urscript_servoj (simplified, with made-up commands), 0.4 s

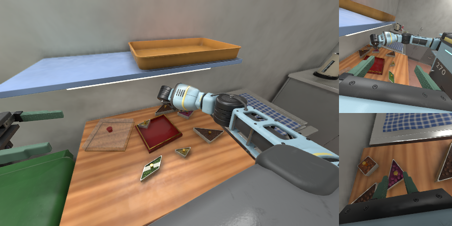R joints 97 23 -89 54 -136 98 114, 648 -359 85, 10 -68 -73, -99 -15 0, 40. L joints 60 46 -16 116 -61 69 -33, 426 149 343, 5 -97 -22, -100 -6 5, 110. Torso joints 466. Base. Camera 153 -34 543, 70 -31 -65, -40 -92 0
right: servoj([1.6970, 0.3944, -1.5600, 0.9399, -2.3710, 1.7166, 1.9871])
right: rq_move(162)
left: servoj([1.0420, 0.7986, -0.2773, 2.0287, -1.0681, 1.2086, -0.5703])
left: rq_move(0)
set_torso([0.466])
set_base([0.000, 0.000, 0.0000])

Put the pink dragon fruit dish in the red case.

right: servoj([1.6879, 0.3958, -1.5630, 0.9142, -2.3766, 1.6897, 1.9761])
left: servoj([1.0428, 0.7979, -0.2782, 2.0284, -1.0688, 1.2085, -0.5698])
